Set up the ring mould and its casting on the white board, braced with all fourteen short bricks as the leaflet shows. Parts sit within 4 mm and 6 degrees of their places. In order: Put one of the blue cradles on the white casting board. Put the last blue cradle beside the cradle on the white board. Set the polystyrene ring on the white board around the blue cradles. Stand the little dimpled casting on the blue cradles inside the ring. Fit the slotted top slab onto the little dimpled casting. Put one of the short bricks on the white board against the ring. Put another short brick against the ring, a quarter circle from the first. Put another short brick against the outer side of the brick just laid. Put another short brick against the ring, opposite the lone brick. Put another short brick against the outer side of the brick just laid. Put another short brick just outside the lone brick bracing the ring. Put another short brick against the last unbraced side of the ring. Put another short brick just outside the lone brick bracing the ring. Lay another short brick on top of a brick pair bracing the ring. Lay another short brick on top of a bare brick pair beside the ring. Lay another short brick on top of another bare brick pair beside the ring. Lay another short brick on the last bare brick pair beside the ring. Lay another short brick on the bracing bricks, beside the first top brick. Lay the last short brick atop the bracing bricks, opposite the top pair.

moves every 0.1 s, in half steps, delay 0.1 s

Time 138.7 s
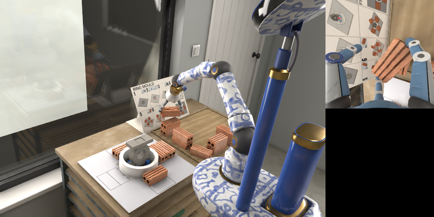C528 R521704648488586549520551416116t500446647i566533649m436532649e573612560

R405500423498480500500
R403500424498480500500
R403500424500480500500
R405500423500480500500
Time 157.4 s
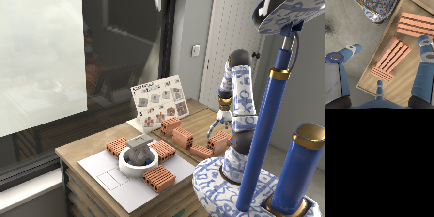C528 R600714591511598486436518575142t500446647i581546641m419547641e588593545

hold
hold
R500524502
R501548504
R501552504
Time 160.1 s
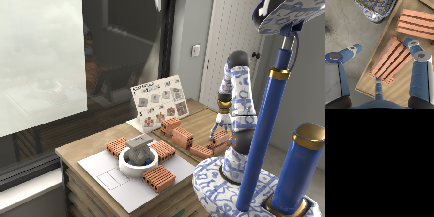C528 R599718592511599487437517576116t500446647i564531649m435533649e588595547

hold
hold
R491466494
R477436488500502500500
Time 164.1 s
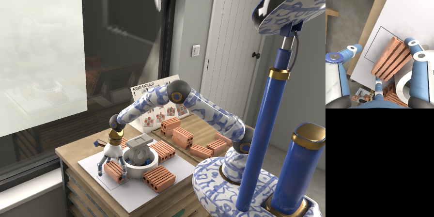C528 R453730519488598487571518568116t500446647i565531649m436533649e524619511

hold
hold
R509504504502500500500
R514510509502502498500
R514510509
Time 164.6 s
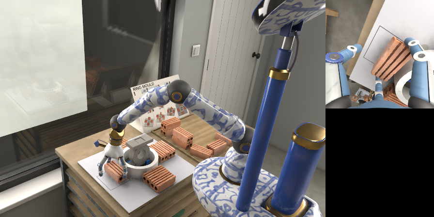C528 R454730520488598488571517568116t500446647i565531649m436533649e524619511

R511508506
R507506505
R505504503
hold
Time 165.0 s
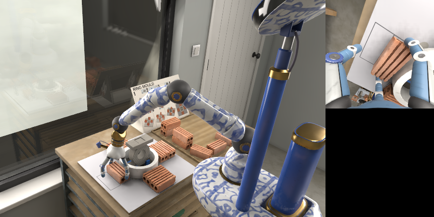C528 R456733521488599488572517568116t500446647i565531649m436533649e524619512

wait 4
Ri507504498m493504498
Ri512507496m488507496
Ri515509494m485509494
R500502500i513509494m487508494
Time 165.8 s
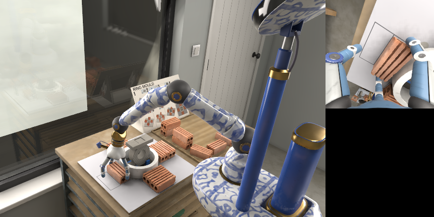C528 R456733521488599488572517568123t500446647i570534648m431535648e524619512

R500504500i509509494m491508495
Ri503506497m496506497
Rm500503499
Ri499502500
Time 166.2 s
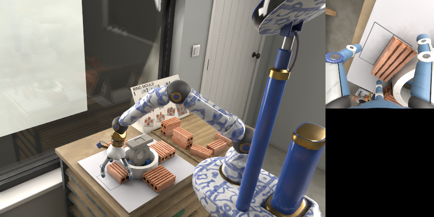C528 R456733521488599488572516568142t500446647i582545641m417546641e524619512

hold
hold
R500480500
R500458500
R502432502m500501500
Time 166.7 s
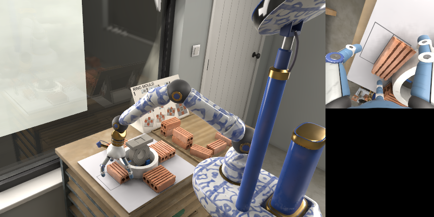C528 R456731521488599488572517568142t500446647i581547641m419546641e524619512

R505412505
R515396513
R528392527500500500500
R548406547498500502500
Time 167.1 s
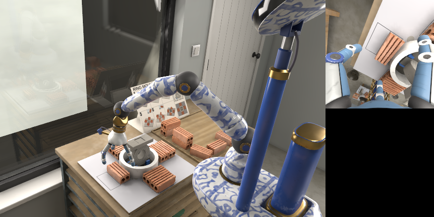C528 R458712523488599488572517568142t500446647i581547641m419547641e531609510

R566428566496498503500
R579456578495498503500
R586478585495500503500
R589492588
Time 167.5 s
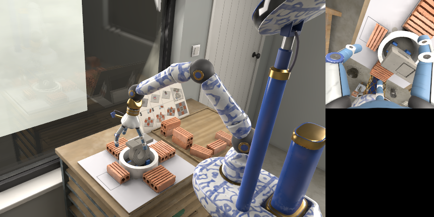C528 R472698537484598486571521568142t500446647i581547641m419547641e544597515

R591498588496500501500
R589500586495500503500
R589498586495500503500
R589498586496500503500
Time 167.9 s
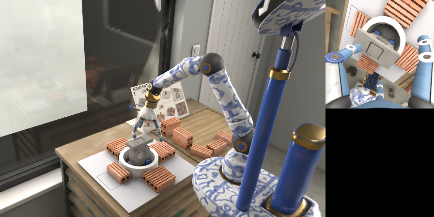C528 R491698555482597483570525567142t500446647i581547641m419547641e554593523

R589500586496500503500
R589500586496500503500
R591500588496500503500
R589500586496500503500
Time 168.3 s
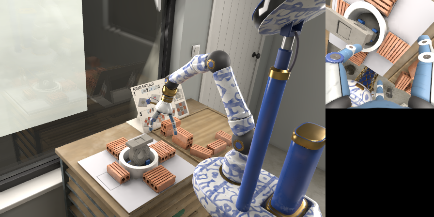C528 R509698574479596480569529566142t500446647i581547641m419547641e562592531

R589502586495500503500
R589510586495500503500
R586520583496500503500
R573542569498500502500
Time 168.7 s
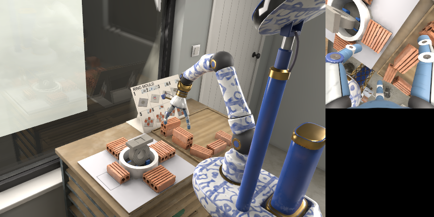C528 R528699592476594477568533565142t500446647i581547641m419547641e569596542

R556560554
R533560532
R513548514500500500500
R502526502
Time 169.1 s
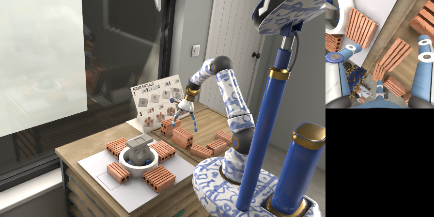C528 R538710602475594476568534565142t500446647i581547641m419547641e572604553

hold
R500500498
R500500500
hold
hold
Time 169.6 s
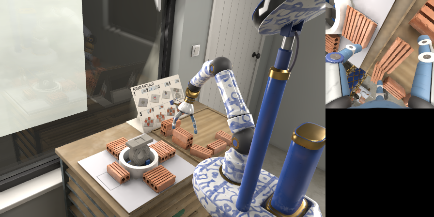C528 R538712602475594476568534565142t500446647i581547641m419547641e571605554

hold
R498524500500502502500
R498548502
R498552502
R500540502
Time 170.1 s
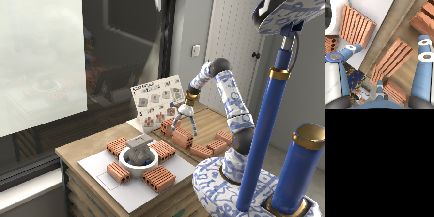C528 R538717602475594476568535565142t500446647i581547641m419547641e571608556

R502522500
hold
R500500500
hold
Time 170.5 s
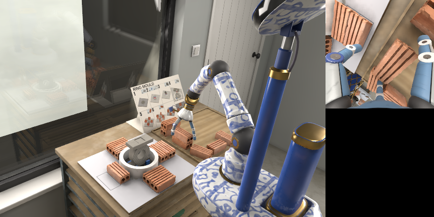C528 R538723603474594477568535565142t500446647i581547641m419547641e570611559

Ri495497503m505497503
Ri493496503m507496503
Ri484491508m516490508
Ri481489508m518489508
Ri481489507m519489507
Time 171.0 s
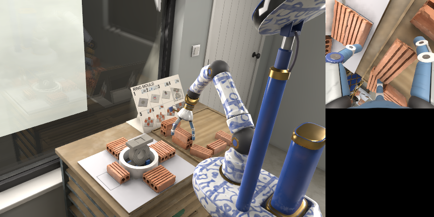C528 R538723603474594477568535565133t500446647i574542645m426543645e570611559

Ri481489505m519489505
Ri480490504m520491504
Ri479493504m522494504
Rm524497504
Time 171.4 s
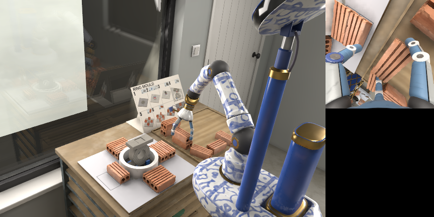C528 R538723603475594477568535565117t500446647i565533650m434533649e570611559

hold
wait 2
R500482500
R500466500
R500458500
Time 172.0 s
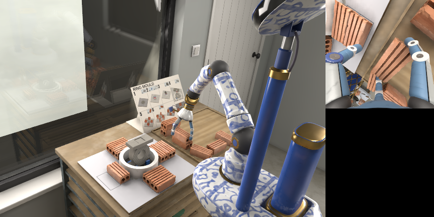C528 R538722603474594476568535564117t500446647i565532650m435534649e570610558

R502458500
R500470500
hold
hold
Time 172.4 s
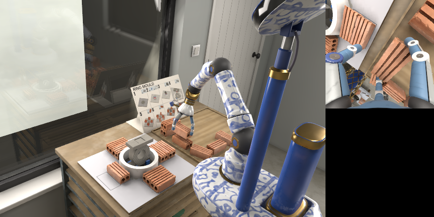C528 R538715603474594477568535565117t500446647i565531650m435534650e571606555

hold
R502464500
R500430498
R492400491
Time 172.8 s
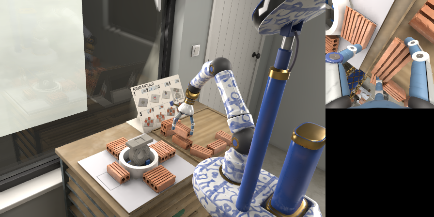C528 R538712603474594476568535564117t500446647i565531650m435534650e572605554

R480390482
R460396461
R440416443
R422446426
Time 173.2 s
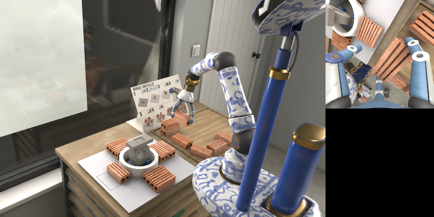C528 R533691598474594477568535565117t500446647i565532650m435534650e573596544

R414472417
R411492414
R411500412500498500500
R411502412
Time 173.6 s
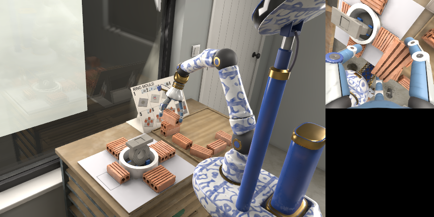C528 R516684581474594477568535565117t500446647i565531650m436534650e569590533

R411502412
R409502414
R409502414502500500500
R409502412
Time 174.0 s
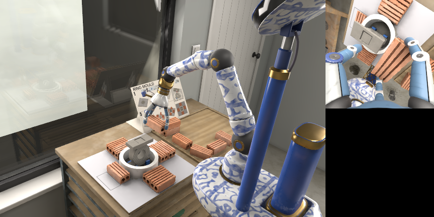C528 R497685563475594476568534565117t500446647i565531650m436534650e564589526

R411502412
R411502414
R411502414
R411502412
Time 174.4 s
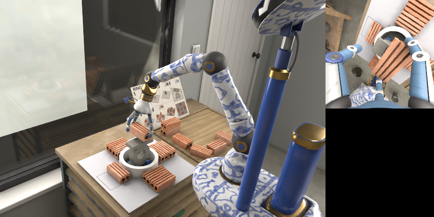C528 R478686544476594477568534565117t500446647i565531650m436534650e555591520

R411502412
R411510414
R414522417
R422546426
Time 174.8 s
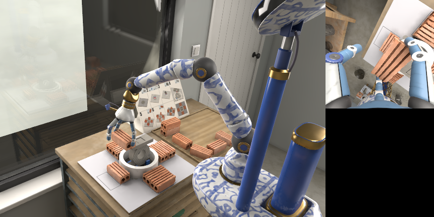C528 R459688525476594477568533565117t500446647i565531650m436534650e545596515

R432570436
R452594457
R473610475
R490614490
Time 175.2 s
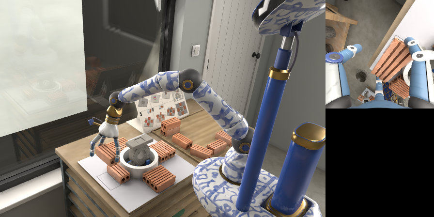C528 R445702511476594477568533565117t500446647i565531650m436534650e532608511

R500608498
R503584504500500502500
R505556505
R505526503
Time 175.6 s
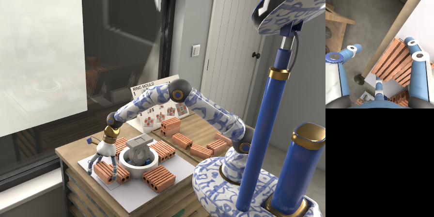C528 R443724510476594476568534565117t500446647i565531650m436534650e524619512

R502508502
hold
hold
hold
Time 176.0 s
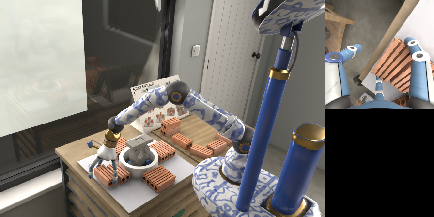C528 R444728510475594477568534565117t500446647i565531650m436534650e523621513

hold
hold
hold
R502496502
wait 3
R509504504
R516512507502500498500
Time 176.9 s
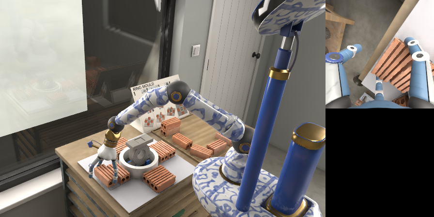C528 R444728510475594477568534565117t500446647i565531650m436534650e524621513

R514514509
R509510506
R505504503
R502500502
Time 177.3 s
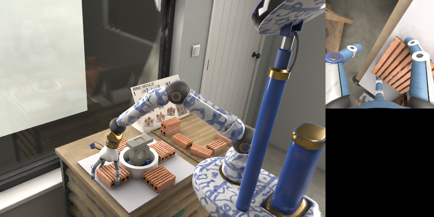C528 R446731512476594477568533565117t500446647i565531650m436534650e524621514

hold
hold
hold
Ri508505497m492505497
Ri513508495m487507495
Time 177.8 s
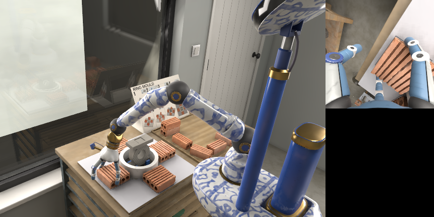C528 R446732512476594477568533565117t500446647i566531650m436534650e524621515

Ri515509493m484509493
R500502500i513509493m487508493
Ri508508495m492507495
Ri502506497m497504497
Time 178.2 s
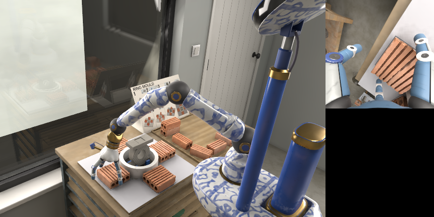C528 R446732512476594477568533565142t500446647i581542643m420543643e524621514

Rm500502499
Ri499502499
Ri499501500
hold
Ri499500500
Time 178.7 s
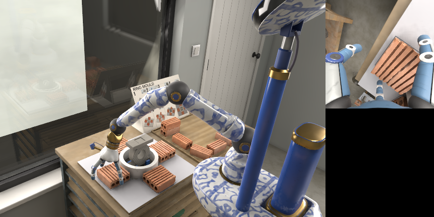C528 R446732512476594477568533565142t500446647i582546641m419546641e523621514

hold
R500496500
R502480500e509486504
R502458500
R500432500
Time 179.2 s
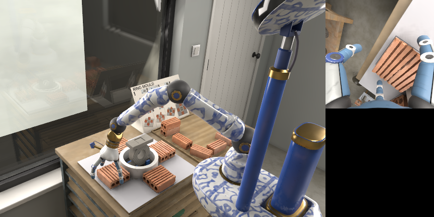C528 R446729512476594477568533565142t500446647i581546641m419546641e524620515

R500408500
R505388503500500500500
R512380508
R530384518
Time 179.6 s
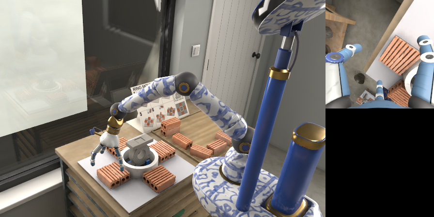C528 R447709512475594477568534565142t500446647i581546641m419546641e530610512

R552398534
R578428552
R596460562
R606490569
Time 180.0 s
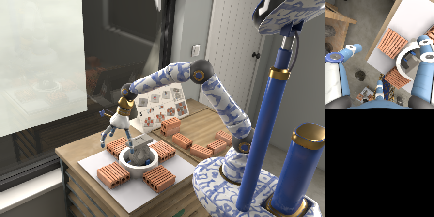C528 R459690520475594477568534565142t500446647i581546641m419546641e543597513

R608506572
R608514572500500498500
R608516572
R610518572
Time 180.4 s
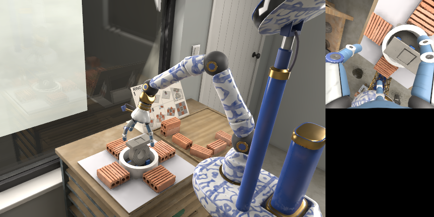C528 R481691535474594477568534565142t500446647i581546641m419546641e557589517

R610516570
R610516570
R608516570
R608516570
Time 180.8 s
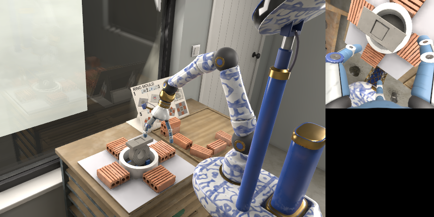C528 R504694550474594478568534565142t500446647i581546641m419546641e567586521

R608516570
R608516570500500498500
R608516568
R608514568
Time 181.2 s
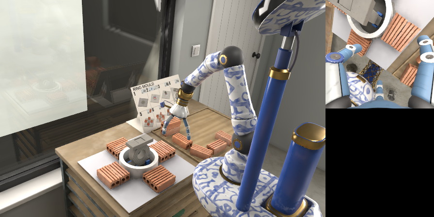C528 R527698565474594477568534565142t500446647i581546641m419546641e573585526

R608514568500500498500
R606516570
R606516570
R606514569
